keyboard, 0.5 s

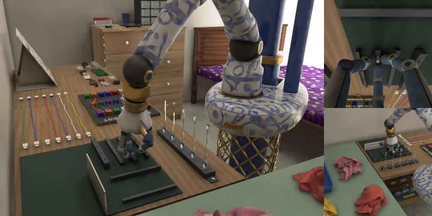R -81 406 720, -10 97 20, -99 -12 6, 14, tips 0 -15 147, 13 7 146, -13 8 147. Camera 430, 0 36 93, 100 -1 0

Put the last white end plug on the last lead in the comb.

> x14 thumb 0 8 1 index -5 -3 1 middle 8 -5 1
